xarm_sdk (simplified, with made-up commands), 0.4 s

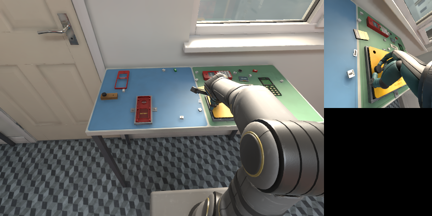R 468 -95 821, -1 1 -100, 74 -67 -2, 12, tips 14 22 91, 15 56 92, 5 37 62. Base. Head -3 48. Camera 18 154 1327, 67 -4 -74, -5 -100 0
arm.set_servo_cartesian([467.7, -95.1, 821.3, -179.1, 0.2, 47.7])
arm.set_gripper_position(130)
arm.move_thumb(14.0, 21.6, 90.6)
arm.move_index(14.6, 56.3, 91.6)
arm.move_middle(5.3, 36.7, 61.6)
base.move(0.0, 0.0, 0.0)
head.move(-3.0, 48.0)

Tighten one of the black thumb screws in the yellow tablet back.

arm.set_servo_cartesian([469.4, -96.5, 822.7, -179.8, 0.2, 84.0])
arm.set_gripper_position(129)
arm.move_thumb(13.9, 21.5, 90.6)
arm.move_index(14.5, 56.4, 91.7)
arm.move_middle(5.3, 36.9, 62.1)
base.move(0.1, 0.1, 0.0)
head.move(-3.2, 48.1)
